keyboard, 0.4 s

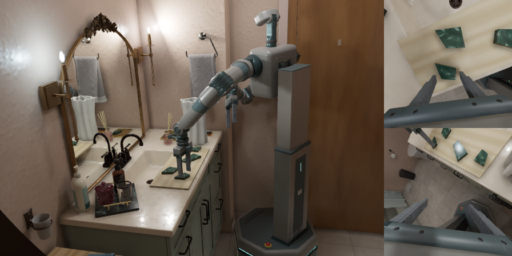R 203 773 2155, -6 84 -54, -21 52 83, 128. L -95 909 1788, 0 100 0, 49 0 87, 74. Base. Camera 958, -2 34 94, 100 6 0

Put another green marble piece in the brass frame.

L> a1 f11
